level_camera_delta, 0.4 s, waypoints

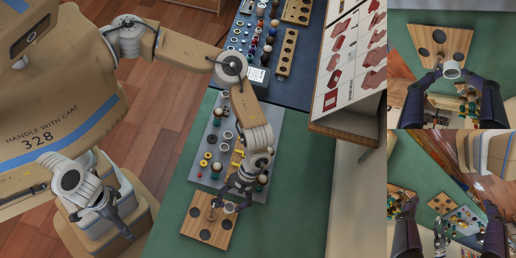R -175 878 293, 20 98 10, -46 0 89, 126, tips 0 -74 146, 0 74 147. L 145 1041 372, -25 91 -33, 95 17 -26, 32, tips 0 25 146, 0 -23 147. Base. Camera 1151, 2 84 54, 100 -2 0

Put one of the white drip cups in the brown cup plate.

R500500500t500500500i500500500 L504540469498511502485t500490497i500513496 B500500500
